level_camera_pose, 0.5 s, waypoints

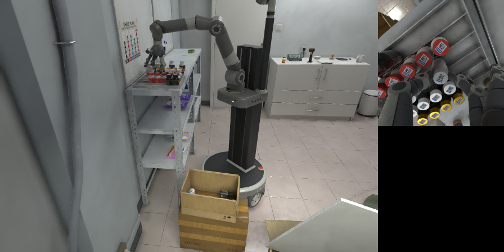R -235 386 1674, -8 100 6, -70 -10 70, 31, tips 0 -29 176, 30 114 166, 0 25 178, -30 117 164. Base. Camera 1577, -1 46 89, 100 3 0
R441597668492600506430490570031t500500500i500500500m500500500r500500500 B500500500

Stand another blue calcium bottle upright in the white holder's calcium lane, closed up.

R453597667494599509446490583016t500504499i500503498m500495499r500497502
